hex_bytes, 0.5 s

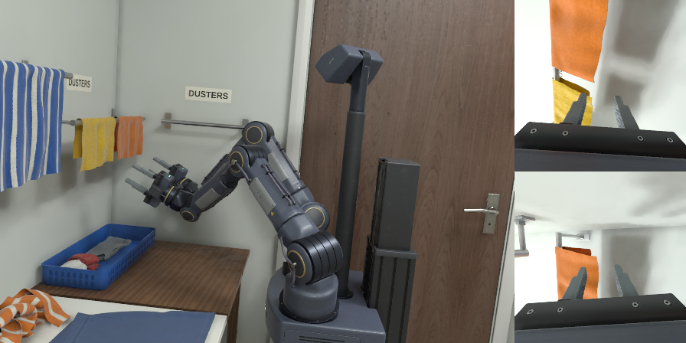R -364 249 1760, -86 -43 27, -41 90 14, 44. L -386 251 1546, -90 -43 3, -43 90 10, 44. Base. Camera 552, 1 13 99, 100 -8 0

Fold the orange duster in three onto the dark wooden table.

8037778869CE6E495599E91179288E9E88A38A79A5800800800
